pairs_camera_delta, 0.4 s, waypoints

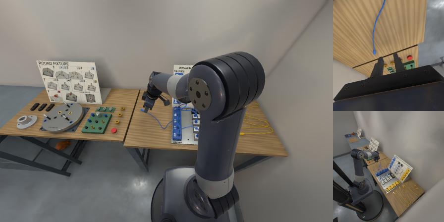R -116 -15 671, -36 53 77, -18 77 -61, 30. Base. Camera 662, 0 -63 -78

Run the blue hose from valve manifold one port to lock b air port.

position x=-19 y=-12 z=+93 rotation rx=+7.8 ry=-3.6 rz=+27.9
